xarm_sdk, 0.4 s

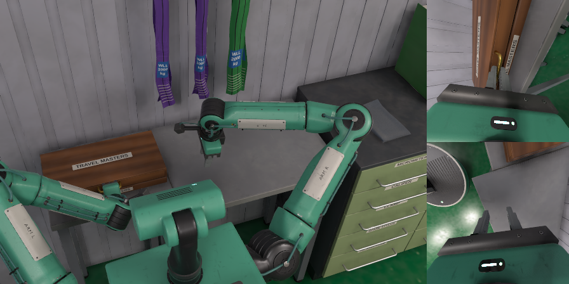R 469 -229 187, 17 2 -99, 97 -16 16, 40. L 553 66 66, 87 -5 -49, -49 3 -87, 8. Base. Camera -485 195 1282, 64 -30 -70, -40 -92 3
right.set_servo_cartesian([469.0, -229.2, 187.1, 170.6, -2.6, 81.0])
right.set_gripper_position(311)
left.set_servo_cartesian([553.3, 65.5, 65.6, -119.3, -0.1, -93.4])
left.set_gripper_position(59)
base.move(0.0, 0.0, 0.0)

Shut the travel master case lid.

right.set_servo_cartesian([468.8, -229.0, 187.2, 170.6, -2.6, 81.0])
left.set_servo_cartesian([551.4, 66.6, 55.4, -119.4, 0.5, -93.3])
left.set_gripper_position(39)
base.move(-0.1, -0.1, 0.0)
